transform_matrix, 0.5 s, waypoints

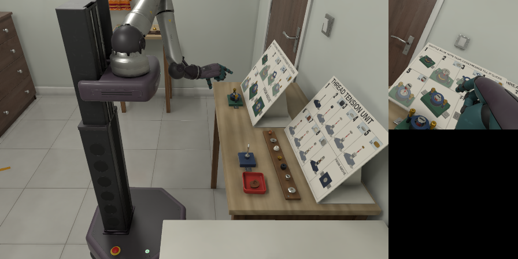R 416 243 972, 53 36 -77, 79 11 60, 72, tips 15 -12 123, 15 106 124, 7 44 74, -10 40 66, -22 39 59. Base. Camera 306 -1030 1563, -1 82 -57, 100 1 1
matrix: -0.301 0.792 0.531 0.416 0.926 0.110 0.361 0.243 0.227 0.601 -0.767 0.972; gripper: 0.072; thumb: 0.015 -0.012 0.123; index: 0.015 0.106 0.124; middle: 0.007 0.044 0.074; ring: -0.010 0.040 0.066; little: -0.022 0.039 0.059
base: 0.000 0.000 0.000

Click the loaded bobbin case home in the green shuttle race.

done
